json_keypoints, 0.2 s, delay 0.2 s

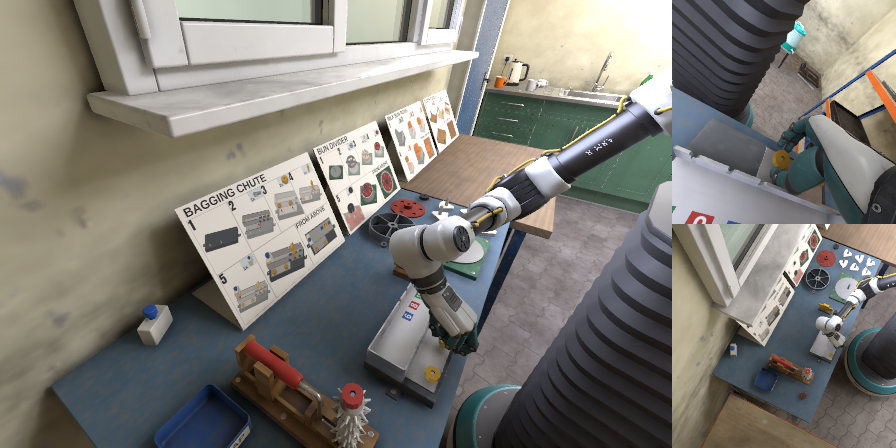R 348 -333 51, -1 0 -100, -13 99 0, 32, tips 16 25 124, 23 72 125, 6 72 125, -10 41 65, -21 39 59. Base. Camera 798 -217 586, -59 -59 -55, -73 69 4
{"arm": {"points": [348.7, -332.5, 170.6, 351.1, -358.4, 50.6, 344.5, -306.7, 50.6], "thumb": [16.3, 24.9, 124.0], "index": [23.4, 72.0, 125.3], "middle": [6.4, 72.1, 125.3], "ring": [-9.8, 40.7, 65.5], "little": [-21.4, 39.1, 59.5]}, "base": [0.0, 0.0, 0.000]}

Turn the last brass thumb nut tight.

{"arm": {"points": [349.1, -334.5, 171.3, 351.6, -356.1, 51.3, 346.5, -313.2, 51.3], "thumb": [14.4, 29.6, 124.4], "index": [23.4, 67.0, 125.3], "middle": [6.4, 67.1, 125.3], "ring": [-9.8, 40.7, 65.8], "little": [-21.2, 39.4, 59.6]}, "base": [0.1, -0.1, 0.000]}
